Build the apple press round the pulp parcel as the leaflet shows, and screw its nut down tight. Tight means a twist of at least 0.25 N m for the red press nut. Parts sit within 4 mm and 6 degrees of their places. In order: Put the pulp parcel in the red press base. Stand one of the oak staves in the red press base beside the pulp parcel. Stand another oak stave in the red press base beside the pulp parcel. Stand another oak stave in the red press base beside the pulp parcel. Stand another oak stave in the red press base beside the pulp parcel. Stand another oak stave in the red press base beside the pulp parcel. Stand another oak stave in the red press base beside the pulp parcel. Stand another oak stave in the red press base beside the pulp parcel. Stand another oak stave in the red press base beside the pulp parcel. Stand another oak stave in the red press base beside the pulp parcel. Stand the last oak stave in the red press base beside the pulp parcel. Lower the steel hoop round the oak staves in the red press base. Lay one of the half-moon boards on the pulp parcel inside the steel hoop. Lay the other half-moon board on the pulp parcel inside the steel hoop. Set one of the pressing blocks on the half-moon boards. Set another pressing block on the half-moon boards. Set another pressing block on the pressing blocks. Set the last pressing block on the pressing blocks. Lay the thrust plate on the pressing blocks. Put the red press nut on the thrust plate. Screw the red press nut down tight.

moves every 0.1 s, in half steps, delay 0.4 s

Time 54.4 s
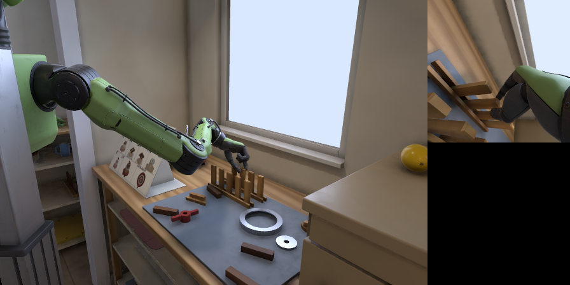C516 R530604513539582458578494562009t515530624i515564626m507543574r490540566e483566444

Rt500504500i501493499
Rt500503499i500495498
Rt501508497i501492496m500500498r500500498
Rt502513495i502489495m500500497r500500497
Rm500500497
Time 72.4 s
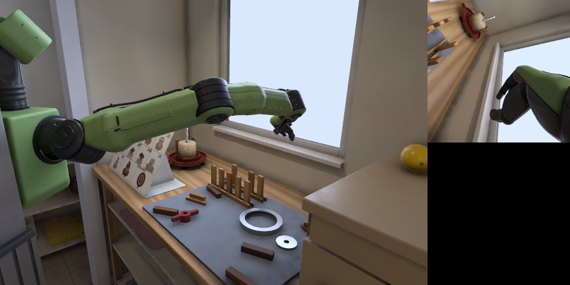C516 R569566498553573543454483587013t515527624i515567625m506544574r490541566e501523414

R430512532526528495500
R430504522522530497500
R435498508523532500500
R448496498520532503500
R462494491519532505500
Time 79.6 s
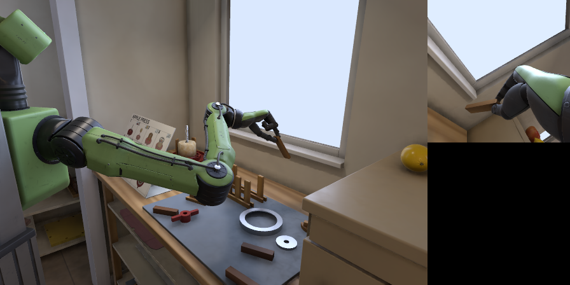C516 R555561479573566482566438543000t515536624i516556625m507545563r490543556e501571409

R465486582494466485500
R459500589490464493500
R454514589488462499500
R453524587486462505500
R456530580485464509500
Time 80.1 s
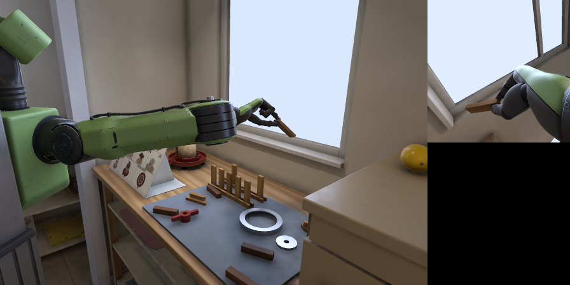C516 R554548487590543496539424552000t515536624i516556625m507545563r490543556e502532402

R462530572484466511500
R474524560481468511500
R485516552479468511500
R502504540479466511500
R516494528481466511500
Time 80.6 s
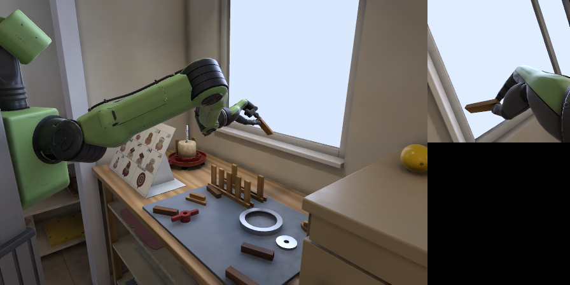C516 R542554510587545520520431570000t515536624i516556625m507545563r490543556e496512418

R531486516481466511500
R541484509483466509500
R542488505481466511500
R538494499479468514500
R530500498478472516500
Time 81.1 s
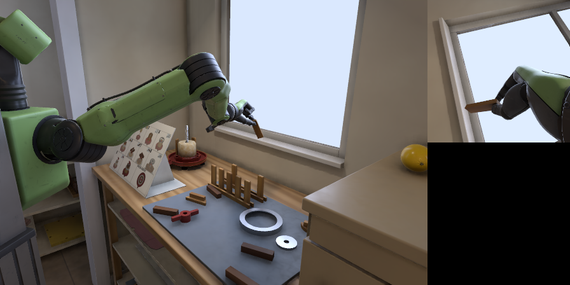C516 R541557522574558534503447584000t515536624i516556625m507545563r490543556e495509420

R520504497474478518500
R508506499473480519500
R500506500471484521500
R490506503469488521500
R484506505467490520500
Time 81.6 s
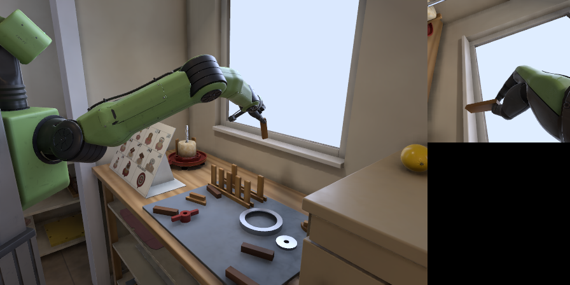C516 R550556523556572540484462591000t515536624i516556625m507545563r490543556e496510419

R475506506467490520500
R471504505468494518500
R479502504480496513500
hold
hold
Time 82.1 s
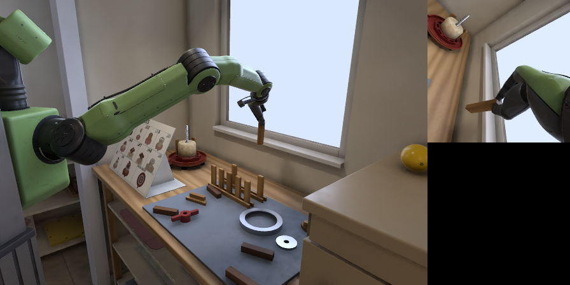C516 R548558523537590524477484596000t515536624i516556625m507545563r490543556e492506433

R501500498500500500500
hold
B500500508
B500500522
R498498503 B500500539
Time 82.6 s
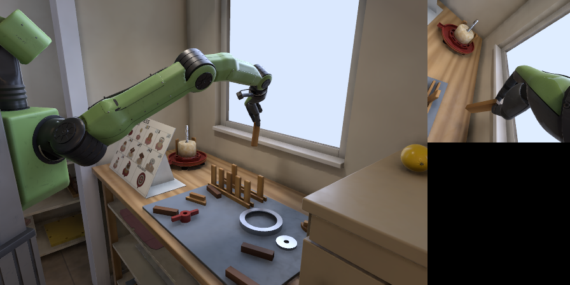C516 R544559523530594514475494597000t515536624i516556625m507545563r490543556e489506442

B500500553
R495500506 B500500565
B500500571
B500500573
B500500572
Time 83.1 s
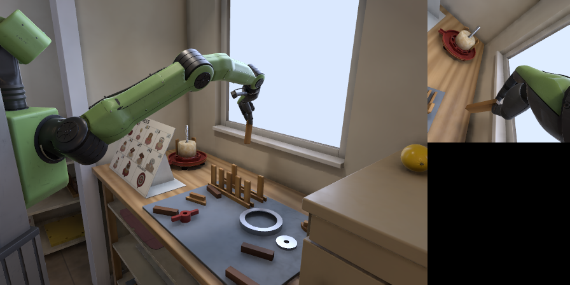C516 R535559535529594516468494594000t515536624i516556625m507545563r490543556e487506448

B500500566
B500500557
B500500543
Rt502512496i501490496 B500500528
R504498498 B500500512
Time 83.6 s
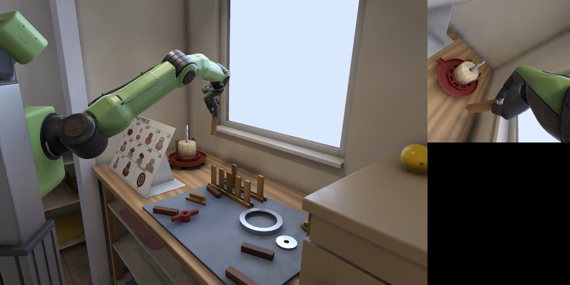C516 R499559573524594522445494583000t515536624i516556625m507545563r490543556e475506476

R507498496
hold
hold
hold
hold
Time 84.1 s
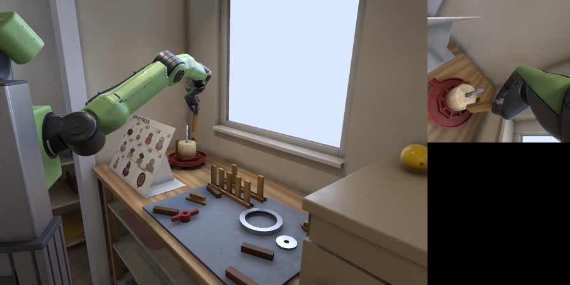C516 R480559586522594525436495576000t515537624i516557625m507545563r490543556e465506489

R500504500
R500518500e500518500
R500534500e500536500
R500546500e500546500
R501546502e500544500
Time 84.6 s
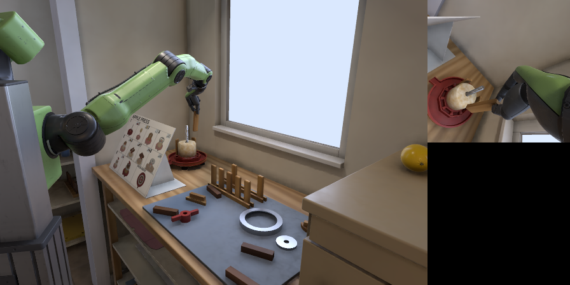C516 R480559585521594525436494577000t515537624i516557625m507545563r490543556e465506489

R500542500e500542500
R498528501e498534501
hold
hold
R499498498
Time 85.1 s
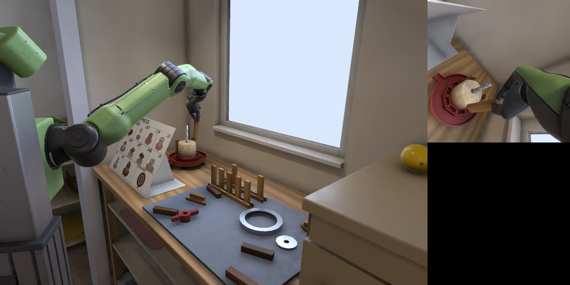C516 R481568585521594525436494577000t515537624i516557625m507545563r490543556e465514489

hold
hold
R491536505501500497500
R482568505503502496500
R480582506504502495500
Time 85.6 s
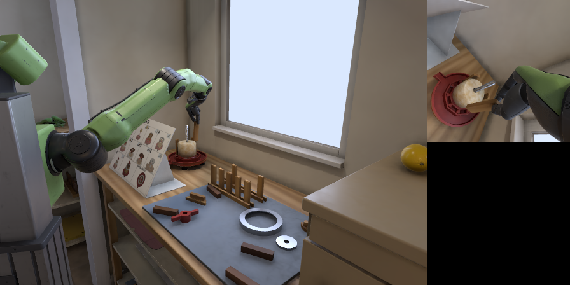C516 R481571585521594525436494577000t515537624i516557625m507545563r490543556e465519489

R484572504504504495500
R486558503504504494500
R489544501504504494500
R494524501
hold
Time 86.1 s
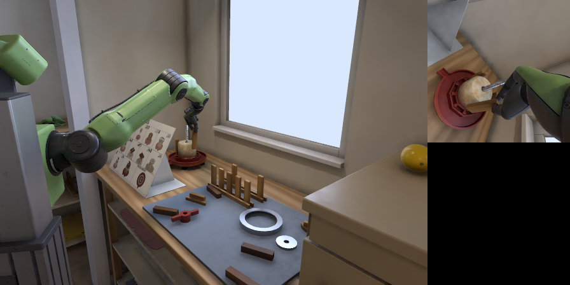C516 R478584586524593527437494577000t515537624i516557625m507545563r490543556e466520489

hold
hold
hold
R497506499502500499500
R496514500501500497500
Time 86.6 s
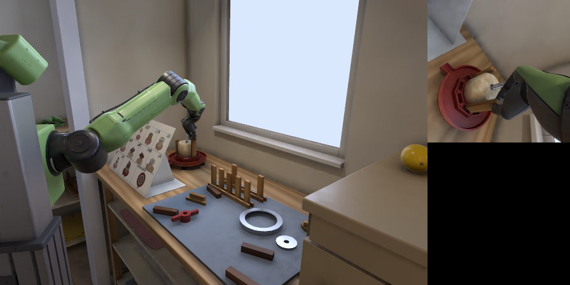C516 R476592587528592528438495578000t515537624i516557625m507545563r490543556e467522490

R496520500501502497500
R496520500501502497500
R496520497501502497500t501511497
R499516498
R499510498
R498504501502500499500
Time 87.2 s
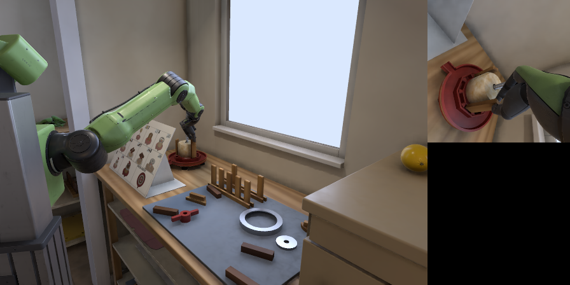C516 R475595587529591528439495579000t515537624i516557625m507545563r490543556e467522490

hold
hold
R500498500500500500500t500508497i501492497
Rt500503499i500497499
Rt500499500i500501500
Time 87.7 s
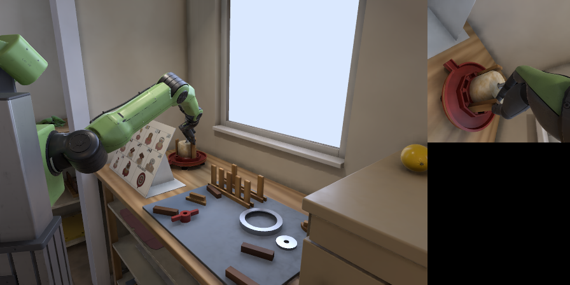C516 R475598587531591529439495579000t515537624i516557625m507545563r490543556e467523490

Rt501498500i500502500
Rt501497500i500503500
Rt500496500i499504500
Rt499495500i499504500m500498503r500498504
Rm500498505r500499505
